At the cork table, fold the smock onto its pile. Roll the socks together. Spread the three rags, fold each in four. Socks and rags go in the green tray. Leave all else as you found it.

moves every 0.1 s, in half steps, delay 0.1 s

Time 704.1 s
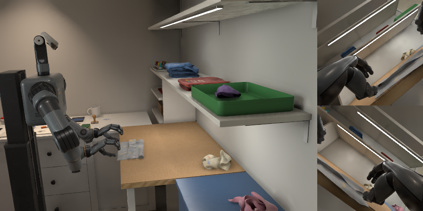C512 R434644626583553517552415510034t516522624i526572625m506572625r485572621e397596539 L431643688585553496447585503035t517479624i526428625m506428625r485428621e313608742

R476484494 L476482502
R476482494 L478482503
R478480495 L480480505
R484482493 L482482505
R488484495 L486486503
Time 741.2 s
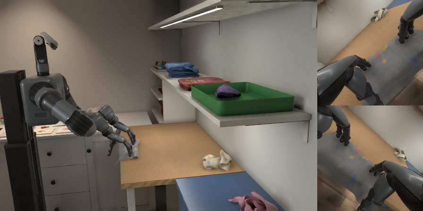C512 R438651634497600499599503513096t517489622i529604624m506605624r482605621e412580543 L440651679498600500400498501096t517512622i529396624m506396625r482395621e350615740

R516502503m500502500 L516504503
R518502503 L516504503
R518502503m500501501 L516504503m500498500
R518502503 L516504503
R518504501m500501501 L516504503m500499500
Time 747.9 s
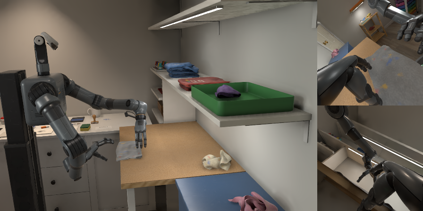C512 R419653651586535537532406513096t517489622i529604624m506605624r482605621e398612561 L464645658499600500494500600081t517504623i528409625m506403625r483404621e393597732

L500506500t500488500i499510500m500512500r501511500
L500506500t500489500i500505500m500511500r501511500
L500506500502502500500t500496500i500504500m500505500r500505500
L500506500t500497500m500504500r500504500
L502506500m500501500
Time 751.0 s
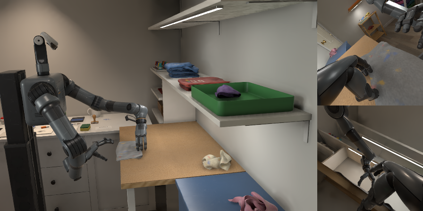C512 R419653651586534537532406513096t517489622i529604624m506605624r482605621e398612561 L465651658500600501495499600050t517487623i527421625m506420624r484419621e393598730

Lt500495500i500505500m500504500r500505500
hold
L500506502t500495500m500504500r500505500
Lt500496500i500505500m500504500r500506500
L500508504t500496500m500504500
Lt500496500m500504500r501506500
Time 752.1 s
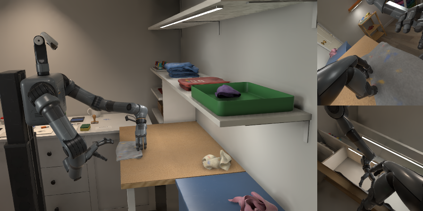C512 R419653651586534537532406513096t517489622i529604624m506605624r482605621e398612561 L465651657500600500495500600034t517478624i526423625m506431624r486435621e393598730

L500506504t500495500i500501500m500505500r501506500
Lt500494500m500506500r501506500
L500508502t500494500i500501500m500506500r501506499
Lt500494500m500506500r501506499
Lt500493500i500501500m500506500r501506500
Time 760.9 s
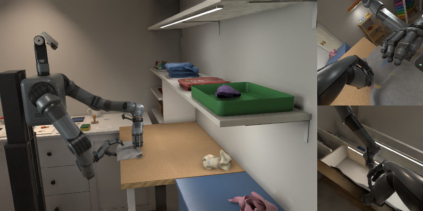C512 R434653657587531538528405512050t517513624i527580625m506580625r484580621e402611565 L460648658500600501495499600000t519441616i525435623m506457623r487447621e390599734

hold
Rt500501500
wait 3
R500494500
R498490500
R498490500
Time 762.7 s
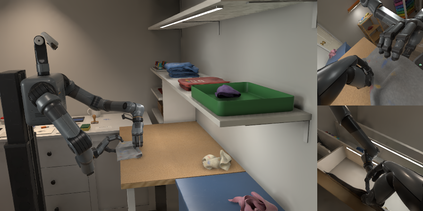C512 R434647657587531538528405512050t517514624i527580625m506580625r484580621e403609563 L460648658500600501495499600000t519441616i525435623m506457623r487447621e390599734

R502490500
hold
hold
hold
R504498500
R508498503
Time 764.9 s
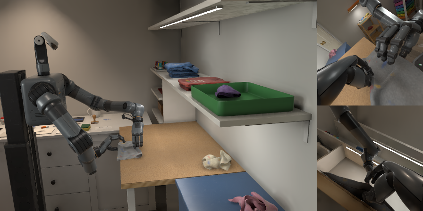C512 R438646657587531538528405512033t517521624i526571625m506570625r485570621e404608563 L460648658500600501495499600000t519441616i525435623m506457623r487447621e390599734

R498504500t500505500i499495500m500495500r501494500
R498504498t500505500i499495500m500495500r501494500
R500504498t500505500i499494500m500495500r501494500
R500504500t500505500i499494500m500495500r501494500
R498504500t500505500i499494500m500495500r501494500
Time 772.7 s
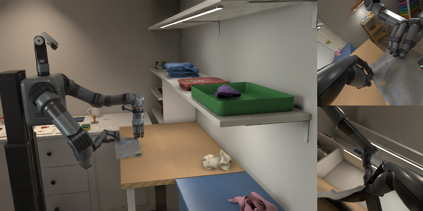C512 R432635655587531538528405512000t515539624i524549624m506552625r487548621e405604558 L461634660500600502491498600000t519441616i525435623m506457623r487447621e391594736

R500466494e509482489 L500466496
R501466492e511480489 L500466496
R499468490 L500468494
R499468490 L501468492
R501466488 L501466488
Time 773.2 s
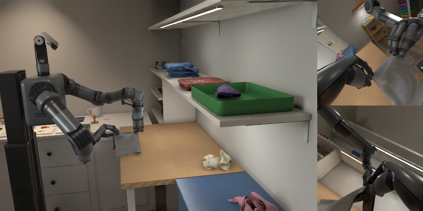C512 R432626652587531538528405512000t515539624i524549624m506552625r487548621e407599554 L461625658500600502491498600000t519441616i525435623m506457623r487447621e394591737

R501466488 L501466486
R501468486 L501468486
R501470484 L501470486
R501470484 L501468484
R501470486e505476484 L501470482
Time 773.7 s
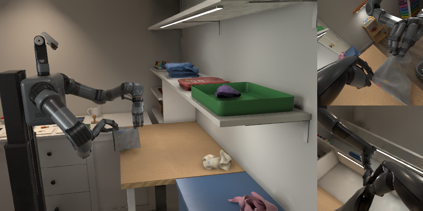C512 R432617649587531538528405512000t515539624i524549624m506552625r487548621e408594549 L462616655500600502491498600000t519441616i525435623m506457623r487447621e397588735

R501474486 L501474484
R501480488 L501478488
R501484492 L501484490498500500500
R500488494 L501488492
hold
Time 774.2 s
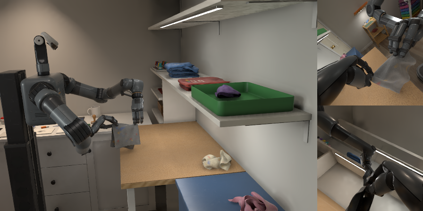C512 R432611646587531538528405512000t515539624i524549624m506552625r487548621e408589545 L462610651500600502491498600000t519441616i525435623m506457623r487447621e400586733

hold
hold
hold
hold
hold
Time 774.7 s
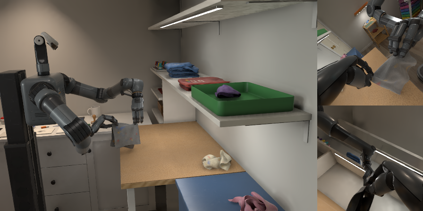C512 R433611645587531538528405512000t515539624i524549624m506552625r487548621e408589544 L462610651500600502491498600000t519441616i525435623m506457623r487447621e400586733

hold
hold
hold
hold
hold
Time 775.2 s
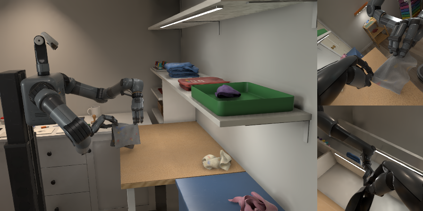C512 R432611645587531538528405512000t515539624i524549624m506552625r487548621e408589544 L462610651500600502491498600000t519441616i525435623m506457623r487447621e400586733

hold
hold
hold
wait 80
R500500506 L500500506
R497500514 L497500514500498500500
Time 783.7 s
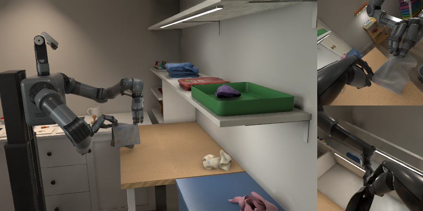C512 R432611645587531538528405512000t515539624i524549624m506552625r487548621e408589544 L462610651500600502491498600000t519441616i525435623m506457623r487447621e400586733

R497500522 L496500524
R496500528 L496498532498498500500
R494498536 L493500540498498500500
R493498542e513522539 L493500546500496500500
R493500544e513522543 L493500550500496500500
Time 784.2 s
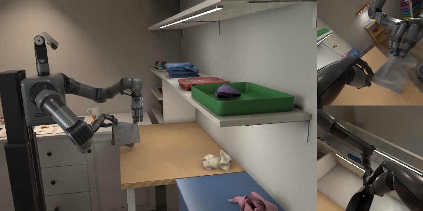C512 R432611652587531538528405512000t515539624i524549624m506552625r487548621e409593550 L461610658500600501489499599000t519441616i525435623m506457623r487447621e396586737

R493500546e507524541 L493500548498496500500
R493500546e505524540 L493500548500496502500
R493500544e505520540 L493498548500496502500
R493498542 L493500548
R493498542 L493500548500496500500
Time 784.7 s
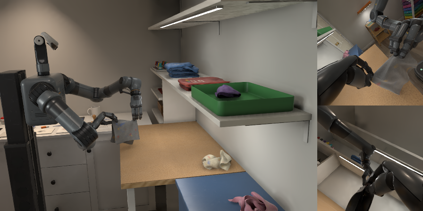C512 R430611664587531538528405512000t515539624i524549624m506552625r487548621e411600562 L459610671500600500485500599000t519441616i525435623m506457623r487447621e389586745

R493500544 L493500548
R493500544 L493498548500496500500
R493500542 L493500548502496500500
R493500542502500502500e501512542 L493502548502496500500
R493502542 L495502548502494502500
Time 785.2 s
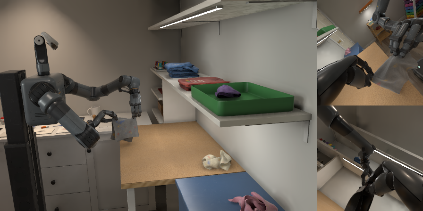C512 R428611676587531538528405512000t515539624i524549624m506552625r487548621e411605572 L457610684500600500482500598000t519441616i525435623m506457623r487447621e382585752

R493502544502500502500 L495502548502494502500
R495502542504500502500 L495500548502496500500
R495502542504500502500 L493502548504496500500
R493506540506502502500 L493506544506494502500
R494512532510504505500 L496512536508496503500
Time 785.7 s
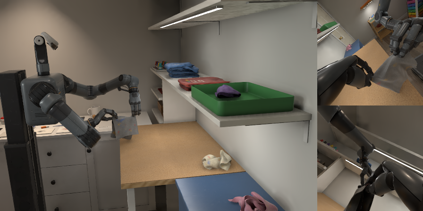C512 R427611686587531538530405510000t515539624i524549624m506552625r487548621e409609584 L456610696500600502477498597000t519441616i525435623m506457623r487447621e375583757

R497526510512504505500e487512521 L499524514510498503500
R501536488512504505500 L501536488510500503500
R504542476512504507500 L504540474510500503500
R504542474510504507500 L504540470510500503500
R504538472510504505500 L502538468508500501500
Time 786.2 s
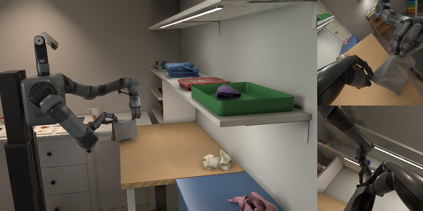C512 R427619689587531538535406498000t515539624i524549624m506552625r487548621e404613588 L455618700497599510475489596000t519441616i525435623m506457623r487447621e375584756

R504536468512504505500 L502534468508500501500
R502534466512504507500 L504532464510500501500
R502532464510506507500 L505530462510500503500
R505530462510506505500 L505528460508500503500
R505528462512504505500 L505526460508500501500
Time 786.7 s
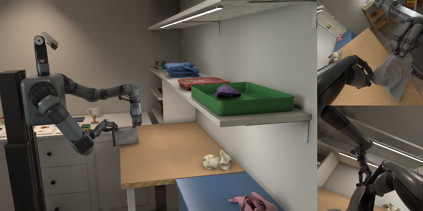C512 R427628682587532538539409489000t515539624i524549624m506552625r487548621e400616583 L456626692495598518475481595000t519441616i525435623m506457623r487447621e380588751

R505528462512504507500 L505526460510500501500
R505526462514506507500e472514470 L505526458510500503500
R505526460514506507500e470514470 L505526458510500503500
R505528460516506507500e476510474 L505524458512500503500
R505526460518506507500e470510474 L505524458514500503500
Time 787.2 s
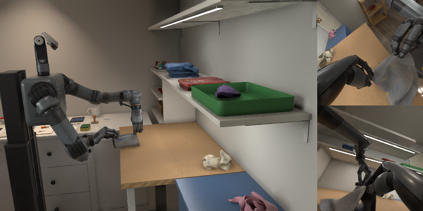C512 R429637670587533538544413475000t515539624i524549624m506552625r487548621e394619575 L457635680492596528476471593000t519441616i525435623m506457623r487447621e388591743

R505526460517508509500e462514471 L505524458514502503500
R505526458515508509500e468510472 L505522456512502503500
R505524458516506507500 L505522454512500501500
R505522458516506507500 L505520456512500501500
R505520456514506507500e474502472 L505520456510500503500
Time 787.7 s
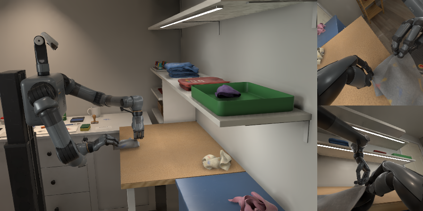C512 R430643660586533538548421461000t515539624i524549624m506552625r487548621e387621568 L459640670490592538477460589000t519441616i525435623m506457623r487447621e396592732

R505520456512506507500e468502468 L505520454508500503500
R505520458510504505500e474500470 L505518456508500501500
R505516462508504503500e486496475 L505514462506500500500
R504512468506504502500 L504512468506500500500
R501508478504502502500 L504508476
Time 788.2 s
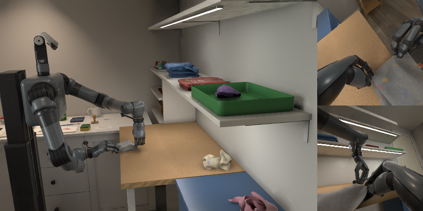C512 R432649648586534538550429450000t515539624i524549624m506552625r487548621e381621560 L460646658488588546478452585000t519441616i525435623m506457623r487447621e403592720

R501506484504500502500 L501506484
L501502492500500500500
hold
hold
R500500500
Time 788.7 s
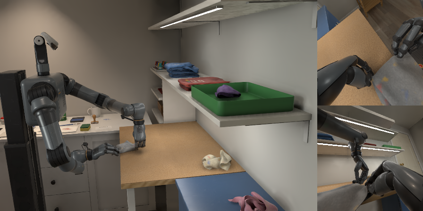C512 R432651643586534538550431448000t515539624i524549624m506552625r487548621e380620558 L461648653487586548478450584000t519441616i525435623m506457623r487447621e404592716

hold
hold
L500498500496500498500t501495497i499508498m500501499r500497500
L498496500492500497500t499515504i500499500m500490501r499491501
L498496500488498497500t497537507i501488501m500469503r498480501
L498496500484498497500t497543507i501484501m500469503r498478500
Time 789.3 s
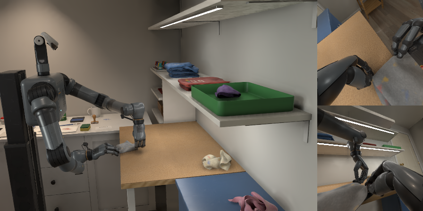C512 R432651643586534538550431448000t515539624i524549624m506552625r487548621e380620558 L461647653488589545477454586000t519445617i525434623m506453622r486442622e403593718

L496496500484496495500t498534505m500471502
L498494502484496495500t500518501m500486499r499490499
L496496502482496495500r499494499
L496496502482496495500e480508527
L496498502484496495500r500498500
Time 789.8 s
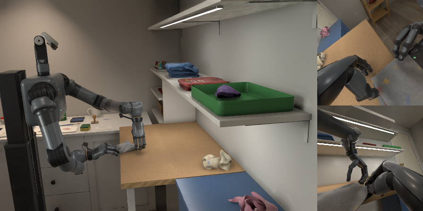C512 R432651643586534538550431448000t515539624i524549624m506552625r487548621e380620558 L460646653491594531473467591051t517486624i527419624m506419625r484420621e398596724

L496496504484496495500
L496496504484494495500
L496498504484494495500
L496498504484494495500
L494498504484494493500
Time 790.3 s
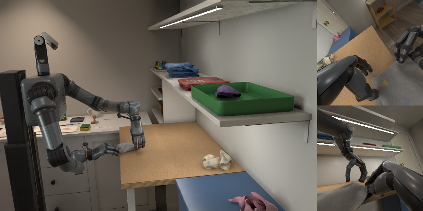C512 R432651643586534538550431448000t515539624i524549624m506552625r487548621e380620558 L459645653495599515467484593052t517488624i527419624m506419624r484418621e392599730

L494498504484494493500
L494498506484494495500
L496498504488494495500
L496500504492494497500
L498500502
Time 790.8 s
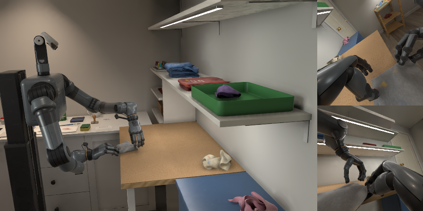C512 R432651643586534538550431448000t515539624i524549624m506552625r487548621e380620558 L458645654500600502461498592052t517488624i527419624m506419624r484418621e385602735

L500500500498500500500
hold
hold
hold
L498506500
L500514502498500500500
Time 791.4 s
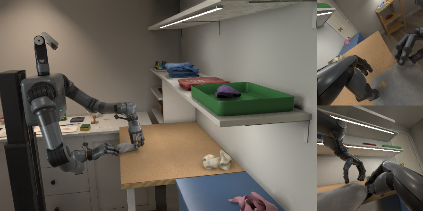C512 R432651643586534538550431448000t515539624i524549624m506552625r487548621e380620558 L458645654500600500460500592052t517488624i527419624m506419624r484418621e384603736

L500516502
L500514502498500498500
hold
hold
hold
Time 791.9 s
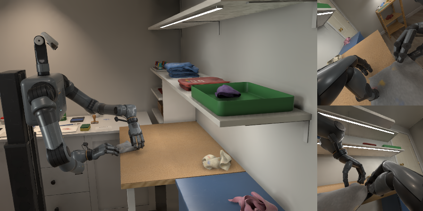C512 R432651643586534538550431448000t515539624i524549624m506552625r487548621e380620558 L458648654501600499460502592052t517488624i527419624m506419624r484418621e382604736

L500502500
L500504500
L500504500
L500504500
L498504500
L498504500
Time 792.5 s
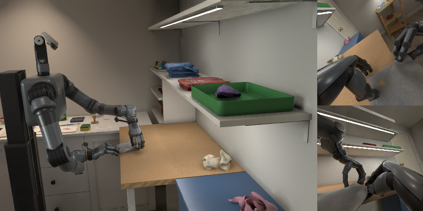C512 R432651643586534538550431448000t515539624i524549624m506552625r487548621e380620558 L458649654501600499460502592052t517488624i527419624m506419624r484418621e382604736

hold
L500502500
hold
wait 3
L500502500
L500504500
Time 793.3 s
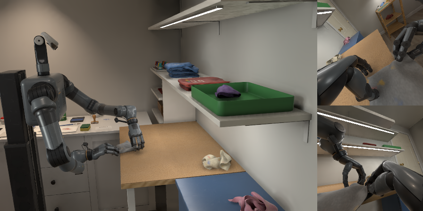C512 R432651643586534538550431448000t515539624i524549624m506552625r487548621e380620558 L458650654501600499460502592052t517488624i527419624m506419624r484418621e382605736

L500504500
L500502500
L500504500
hold
hold
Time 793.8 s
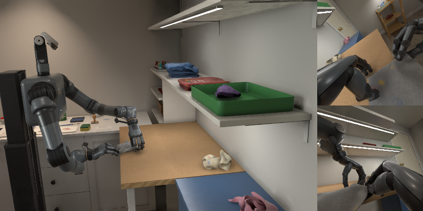C512 R432651643586534538550431448000t515539624i524549624m506552625r487548621e380620558 L458651654501600499460502592052t517488624i527419624m506419624r484418621e382605735

hold
hold
L500502500
hold
L500504500t499500500
hold
hold
Lt500499500
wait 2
L500504498
L503504492498502500500
L505502490498504500500
L505502488498504500500
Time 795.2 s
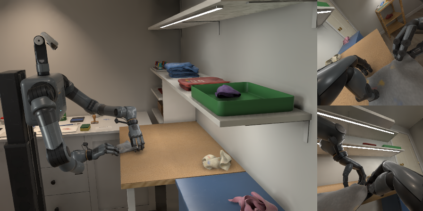C512 R432651643586534538550431448000t515539624i524549624m506552625r487548621e380620558 L458651654501600499461501592054t516489624i527419624m506419624r484418621e382605735

L505504488498504500500t500497500
L503504486500504500500t500496499
L503502486500504500500t501494499
L505502488498504500500t501494500
L505502488498504500500
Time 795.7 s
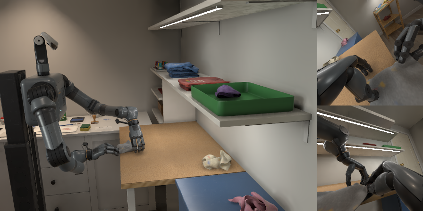C512 R432651644586534538550431448000t515539624i524549624m506552625r487548621e380620558 L459651651500600499464501593053t516489623i527419624m506419624r484418621e385605733

L503502488498506500500
L503502486498506500500
L505502486498504500500t501495500
L503504486500504500500
L503504488500506500500
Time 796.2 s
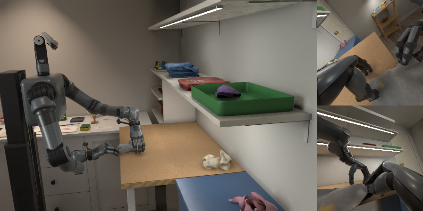C512 R432651643586534538550431448000t515539624i524549624m506552625r487548621e380620558 L460651648500600498469502595053t517488623i527419624m506419624r484418621e387604730

L503502488498506500500t500495500
L503502486498506500500
L503502486t500495500
L503504486498504500500
L503502486498506500500
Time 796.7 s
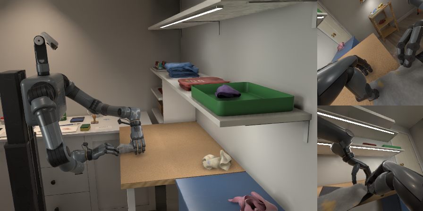C512 R432651643586534538550431448000t515539624i524549624m506552625r487548621e380620558 L460651645500600498473502596052t517488624i527419624m506419624r484418621e389603728

L503502486500506500500
L503504486500506500500
L503502488498506500500
L503502488498506500500
L503502486498506500500
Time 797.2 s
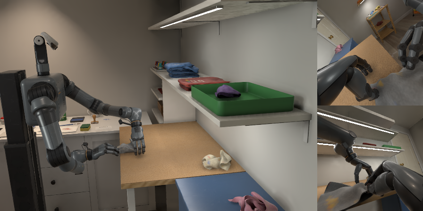C512 R432651643586534538550431448000t515539624i524549624m506552625r487548621e380620558 L461651642500600499478501598052t517487624i527419624m506419624r484418621e392603725

L501502488498506500500
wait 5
Lt499496500
hold
L500500500500500500500
L502496498
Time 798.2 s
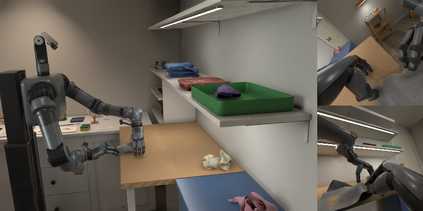C512 R432651644586534538550431448000t515539624i524549624m506552625r487548621e380620558 L461651640500600498482502598052t517488624i527419624m506419624r484418621e393602724

L502494496
L500490498
L500486500
L500486500t500499499
L500486500t501502500
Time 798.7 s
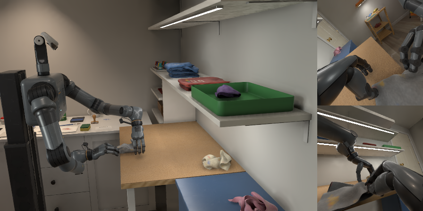C512 R432651643586534538550431448000t515539624i524549624m506552625r487548621e380620558 L461648640500600498482502598049t516484624i527419624m506419624r484418621e393602724

L500486500t501503500
L500486500t500503500
L500492500t500502500
hold
hold
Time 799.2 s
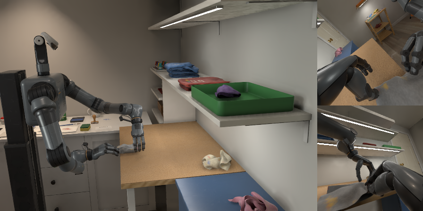C512 R432651643586534538550431448000t515539624i524549624m506552625r487548621e380620558 L461645640500600498482502598051t517487623i527419624m506419624r484418621e394601725

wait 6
Rt506532485i499483492m500491495r500501500 L500498500
Rt504518492i500494497m500498497r499506500
Rt502500498i501508500m500508499r499513501
Rt502492499i501514501m500511500r499510500
Rt503491500i501516501m500511501r499507499
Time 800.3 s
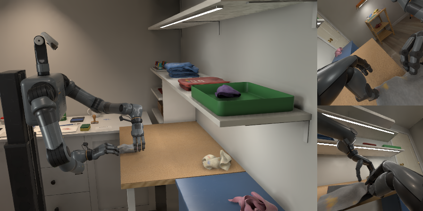C512 R432651643586534538550431448000t515539624i524551624m506554624r487553621e380620558 L461645640500600498482502598052t517487623i527419624m506419624r484418621e394601725

Rt501491501i501510500r499506499
Rt500496500i500503499m500502500
Rt500499500i500499500m500499500
hold
Ri500499500
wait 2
R490500499 L500492504t500505500i500495500m500495500r500495500
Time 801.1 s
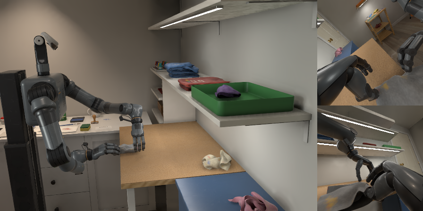C512 R432651643586534538550431447017t517530624i525563625m506563625r486564620e380620558 L461645640500600498482502598052t517487623i527419624m506419624r484418621e394601725

R478500499 L497480510t500511500i501489500m500490500r499490500
R470500498 L495472518t500512500i501489500m500489500r499489500
R468500498 L492468528498496500500t500508500
R470500498498500498500 L485466541492488497500
R474500498496498498500e480504495 L476470553488480495500
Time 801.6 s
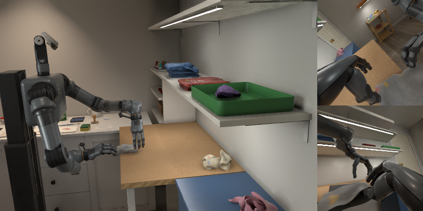C512 R427651643586534538551432447017t517530624i525563625m506563625r486564620e377621557 L460639644500600498481502598074t517498624i528408625m506408624r483408621e393600729

R478500499494498498500e478502493 L474478554486474495500
R484500499494498496500e484502493 L473484548484472495500
R490502497494496496500e492500495 L473488542482472493500
R492502497494496498500 L473492540482472493500
R492502497494496498500 L473494540482472493500
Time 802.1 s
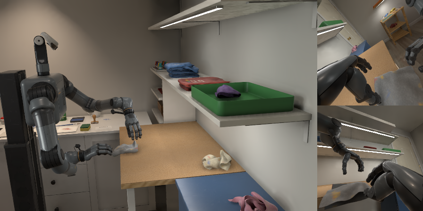C512 R421651643586533538550428451017t517530624i525563625m506563625r486564620e373621556 L454634655507599486461515591076t517500624i528407625m506407624r483407621e374604743

R492502497492496495500 L469496538483474491500
R494502498492496495500 L465500538483476489500
R494502496492496495500 L461504537481478487500
R494502494490496493500 L457508537481478483500
R494504494488494493500 L456512535481480481500
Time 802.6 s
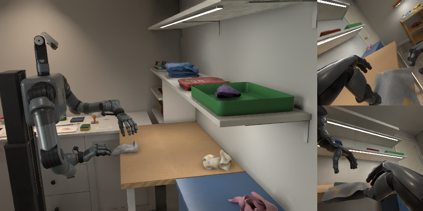C512 R419652642586533539549423459017t517530624i525563625m506563625r486564620e374620554 L445632667523593471442537573076t517500624i528407625m506407624r483407621e349607749

R495504492486494493500 L456514533481480481500
R495504490486494493500 L456516531481482481500
R497506490488492493500 L456518527481482479500
R497506490486492493500 L456520525482482477500
R497506490486492493500 L457522519484482477500
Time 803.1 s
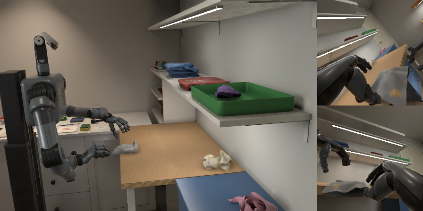C512 R418653639586532541545415472017t517530624i525563625m506563625r486564620e376618551 L434635675545580461440560552076t517500624i528407625m506407624r483407621e319606747

R499504492485492491500 L457524515484482477500
R501504492485492491500 L461526509484484477500
R500506494485492491500 L464528504484484477500
R500508496483492491500 L464534500486482477500
R500508496481492491500 L464542496488482475500
